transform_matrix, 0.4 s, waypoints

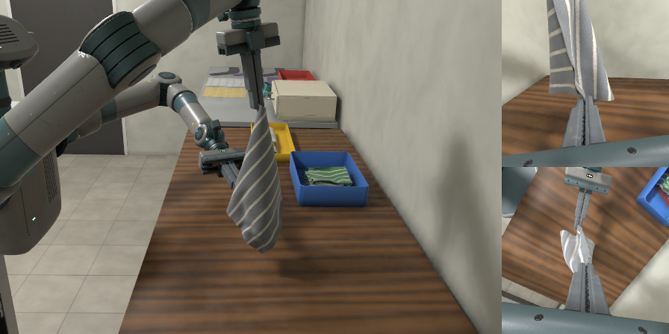R 627 35 413, 16 0 -99, 87 47 14, 2. L 598 82 167, 40 -88 -27, -91 -41 1, 2. Base. Camera 613 -1009 676, 0 93 -37, 100 1 2
right matrix: -0.462 0.873 0.158 0.627 0.884 0.468 -0.001 0.035 -0.075 0.139 -0.987 0.413; gripper: 0.002
left matrix: 0.117 -0.910 0.397 0.598 -0.240 -0.414 -0.878 0.082 0.964 0.007 -0.267 0.167; gripper: 0.002
base: 0.000 0.000 0.000

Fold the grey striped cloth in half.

right matrix: -0.452 0.878 0.156 0.636 0.889 0.458 -0.003 0.030 -0.074 0.138 -0.988 0.409; gripper: 0.000
left matrix: 0.185 -0.875 0.448 0.586 -0.316 -0.484 -0.816 0.093 0.930 0.009 -0.366 0.174; gripper: 0.001
